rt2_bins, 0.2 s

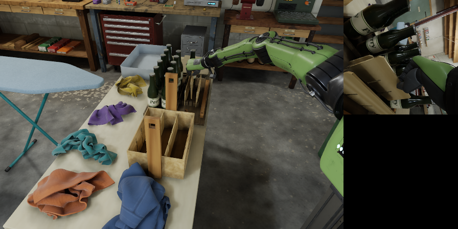R 242 -872 162, -10 -59 -80, 93 -33 13, 0, tips 14 41 124, 17 53 125, 6 44 63, -10 42 56. Base. Camera 516 248 773, -11 -78 -61, -99 14 1

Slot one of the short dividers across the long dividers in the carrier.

0 128 128 145 128 128 128 255 128 128 128 128 128 128 128 128 128 128 128 128 128 128 128
